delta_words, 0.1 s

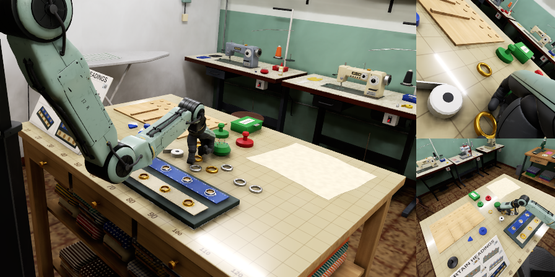R 3 597 1260, 0 100 1, 39 -1 92, 30, tips 22 22 128, 22 90 130, 8 53 90, -14 48 80. Base. Camera 595, 3 37 93, 100 -7 0

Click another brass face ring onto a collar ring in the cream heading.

R down 1 tipaway 0 close 6t500505500i500495500m500500500r500500499 B500500500
